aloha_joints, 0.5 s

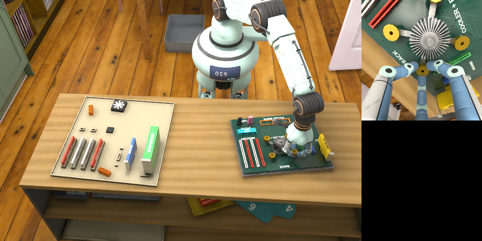R joints -23 57 60 -1 59 -99, 599 260 63, -1 1 -100, -54 84 1, 19, tips 0 -16 146, 16 9 146, -15 9 146. Torso joints 320. Base. Camera 1472 -49 1176, -67 -9 -74, -9 100 -4
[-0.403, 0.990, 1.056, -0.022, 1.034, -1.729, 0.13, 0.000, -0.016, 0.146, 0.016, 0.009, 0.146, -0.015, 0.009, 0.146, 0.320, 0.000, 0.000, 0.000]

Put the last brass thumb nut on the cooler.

[-0.403, 0.999, 1.057, -0.023, 1.024, -1.729, 0.14, 0.000, -0.018, 0.146, 0.018, 0.010, 0.147, -0.017, 0.010, 0.146, 0.320, 0.000, 0.000, 0.000]
